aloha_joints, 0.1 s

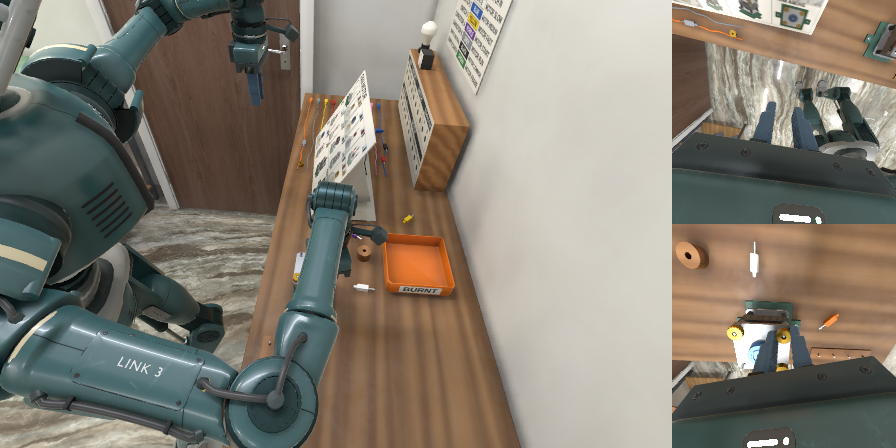R joints 77 28 -81 98 -101 94 68, 455 -87 122, 0 0 -100, 1 -100 0, 19. L joints 121 69 -94 117 -69 106 35, 360 299 324, 1 -1 -100, -27 -96 0, 23. Torso joints 448. Base. Camera 344 -461 687, 20 66 -72, 97 -23 7
[2.106, 1.199, -1.638, 2.039, -1.197, 1.851, 0.614, 0.21, 1.346, 0.491, -1.419, 1.709, -1.767, 1.641, 1.184, 0.17, 0.448, 0.000, 0.000, 0.000]

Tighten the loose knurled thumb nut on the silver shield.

[2.106, 1.200, -1.638, 2.040, -1.196, 1.851, 0.615, 0.21, 1.319, 0.490, -1.387, 1.716, -1.788, 1.658, 1.671, 0.07, 0.448, 0.000, 0.000, 0.000]
